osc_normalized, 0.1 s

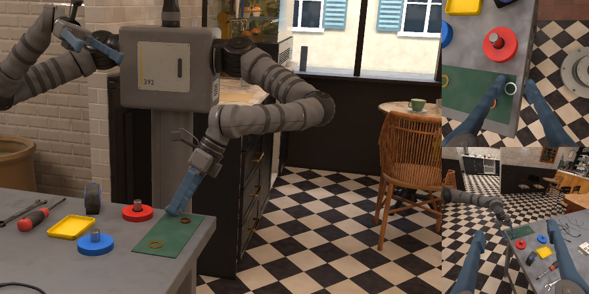R 422 -80 1252, 52 81 -29, 85 -44 29, 124. L 580 181 894, 23 -44 -87, -96 5 -28, 40. Camera 1719 502 1399, -94 -18 -28, -19 98 3

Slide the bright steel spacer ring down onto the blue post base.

[0.000, 0.000, 0.000, 0.000, 0.000, 0.000, -1.00, -0.006, -0.002, 0.000, 0.000, 0.000, 0.000, 0.36]
